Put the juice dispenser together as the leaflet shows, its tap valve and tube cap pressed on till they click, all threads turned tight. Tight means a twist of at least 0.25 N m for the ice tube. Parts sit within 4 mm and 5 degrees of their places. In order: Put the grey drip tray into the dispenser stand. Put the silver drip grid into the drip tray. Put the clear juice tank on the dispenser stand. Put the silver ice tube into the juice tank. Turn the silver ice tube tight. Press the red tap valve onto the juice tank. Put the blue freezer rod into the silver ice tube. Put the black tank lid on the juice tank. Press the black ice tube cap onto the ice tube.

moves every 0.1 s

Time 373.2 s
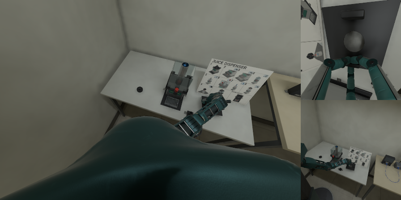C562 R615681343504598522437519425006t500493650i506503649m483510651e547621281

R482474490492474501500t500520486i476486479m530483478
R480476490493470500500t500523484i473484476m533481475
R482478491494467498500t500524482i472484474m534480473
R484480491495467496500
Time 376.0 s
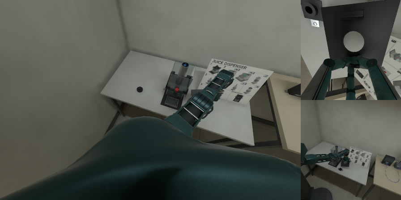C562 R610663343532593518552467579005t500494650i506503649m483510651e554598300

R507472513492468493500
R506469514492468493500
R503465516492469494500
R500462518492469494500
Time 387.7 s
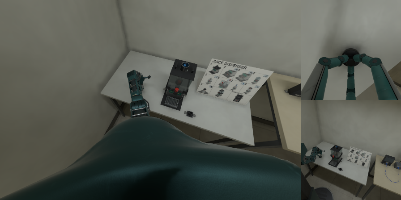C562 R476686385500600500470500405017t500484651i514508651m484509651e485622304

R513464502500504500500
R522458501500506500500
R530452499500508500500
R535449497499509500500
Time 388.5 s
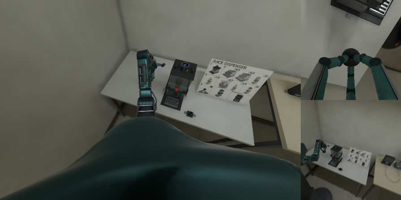C562 R501646384499600500448499415017t500484651i514508651m484509651e495619309

R539447501499512499500
R539447503499512500500
R539447502499511500500
R539447500499511500500
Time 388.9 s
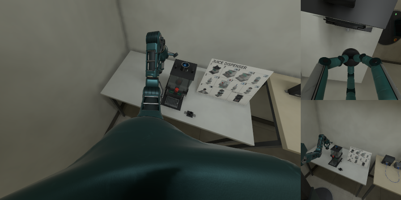C562 R517625384499600500435499424017t500484651i514508651m484509651e502608318

R539448498500512500500
R541450496500513500500
R544455494500513500500
R548461494500514500500
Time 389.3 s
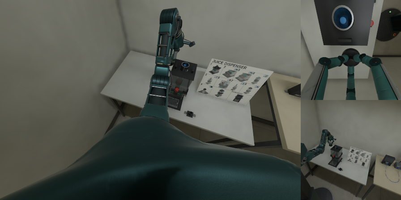C562 R534605383498600500422499437017t500484651i514508651m484509651e511595325

R548472493499515499500
R546482492499515499500
R540492492500512499500
R533500492501510499500
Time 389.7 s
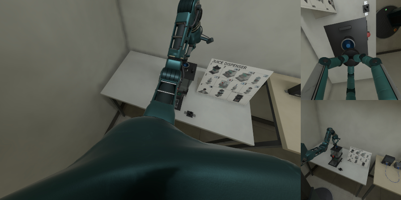C562 R552599380499600500412499453017t500484651i514508651m484509651e522586326

R521507494501507499500
R511511497500504499500
R504509499i466482473
hold
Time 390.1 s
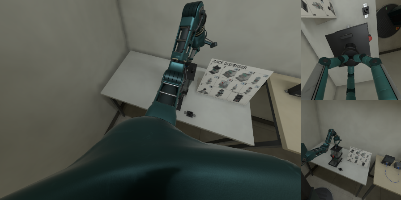C562 R557602378500600500409500458017t500484651i514508651m484509651e525588324

hold
hold
R496499499502500496500
R493500498504499493500
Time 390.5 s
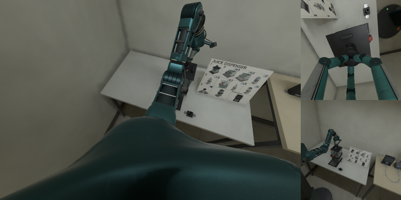C562 R556602378503600502409504458017t500484651i514508651m484509651e524589324

R493505498504499492500
R497509499503500493500i466482473
R499510499502500494500i466482473
R500508499502500496500i466482473
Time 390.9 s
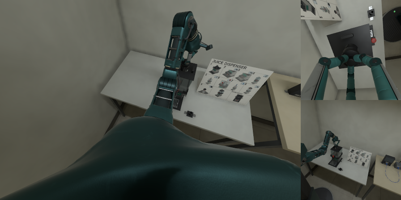C562 R555605378512599507410514458017t500484651i514508651m484509651e520597322

R501506500501500498500i466482473
R503503502i466482473
R504501502499500501500i466482473
R504501502499500504500i466482473
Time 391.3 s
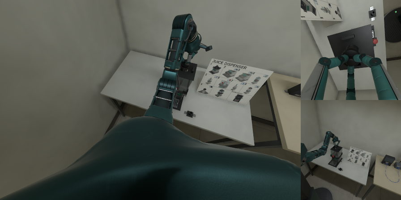C562 R556607378512599507410514458017t500484651i514508651m484509651e520598321

R504502502497500507500i466482473
R504502502496500509500i466482473
R502502501496500509500i466482473
R501502500497500506500i466482473
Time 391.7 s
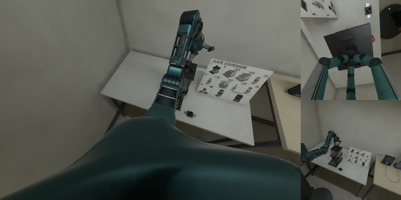C562 R557608379501600501409501458017t500484651i514508651m484509651e523593323

R499501500499500503500i466482473
Ri466482473
Ri466482473
R499500500i466482473
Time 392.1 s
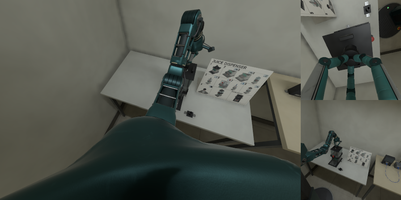C562 R557608379499600501409500458017t500484651i514508651m484509651e524592323

Ri466482473
R499502500i466482473
R499505500i466482473
R499507500i466482473
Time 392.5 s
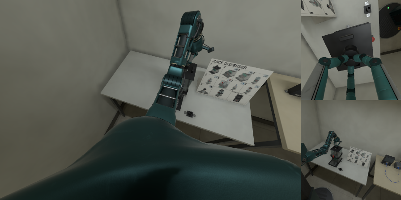C562 R557609379500600501409500458017t500484651i514508651m484509651e524593322

R499507500i466482473
R499507501i466483473
R499509501499500501500i466483474
R499508501i466483474
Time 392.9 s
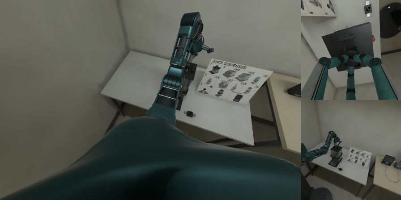C562 R557610379500600502409500458017t500484651i514508651m484509651e524593323

R499505501i466483474
R498502501i466483474
R498501501i466483474
Ri466483474
Ri466483474
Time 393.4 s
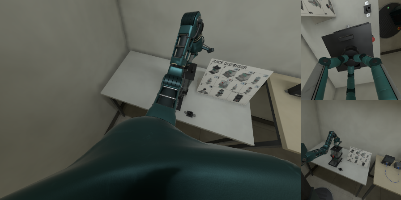C562 R557609379499600501409500458018t500483651i514508652m484509651e524593322

Ri466483474
Ri466483474
Rt500518490i476488485m524486484
Rt500504498i494497497m506496497
Rt500499500i501500500m499500500
Rt500499500
Rt500499500i501501500m499501500
R499500501t500498500i501501500m498501500
R499499500t500493500i507504500m494504500
R499496500t500492500i508505500
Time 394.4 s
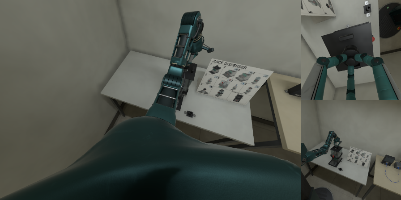C562 R557609379499600501409499458027t500479652i518510652m481511652e524592322

R499495500
R500496500i503502501m498501501
hold
hold
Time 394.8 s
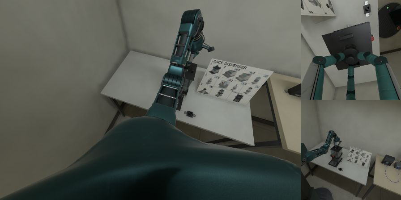C562 R556608379499600501409499458039t500472652i524514653m476514652e524592323

hold
R500490500t500495501i504502500m496502500
R502479499t500490501i508505500m491505500
R510472495t500485501i513507500m487508500
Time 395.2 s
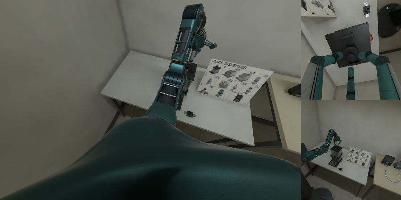C562 R557603379499600501409499457051t500466653i529517653m471517653e525589324

R520473490t500489500
R528476488
R530481487
R527486488
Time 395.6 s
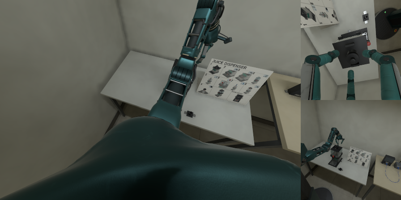C562 R568593374499600501409499458070t500457653i537522653m463522653e532582323

R523489489
R517492492
R512494494
R506497497
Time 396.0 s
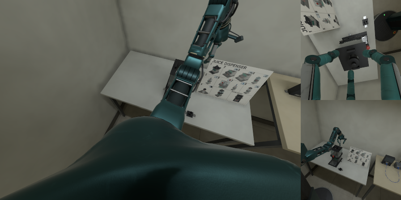C562 R575590371499600501409499458070t500457653i537522653m462522653e537579322

R502499499
hold
hold
hold
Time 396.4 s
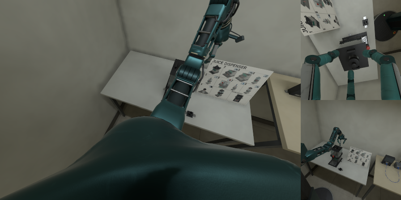C562 R575590371499600501409499458070t500457653i537522653m462522653e538579321

hold
hold
hold
hold
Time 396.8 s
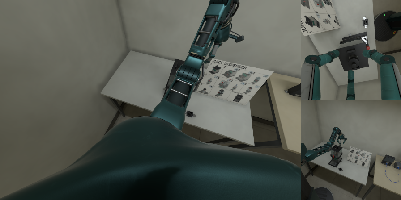C562 R575590371499600501409499458070t500457653i537522653m462522653e537579322

done
